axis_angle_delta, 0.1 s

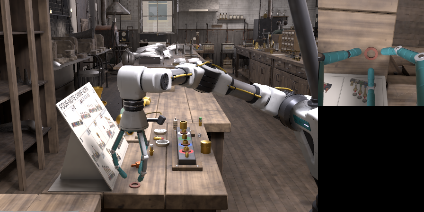R 731 135 38, 0 0 -100, 54 84 0, 47, tips 0 -30 199, 26 15 199, -26 15 199. Base. Camera 728 1133 471, -7 -97 -22, -100 7 -1

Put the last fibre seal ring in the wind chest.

position: 0.1 0.0 -0.4; thumb: 0.0 0.0 0.0; index: 0.1 0.0 0.0; middle: 0.0 0.0 0.0
base: 0.0 0.0 0.0
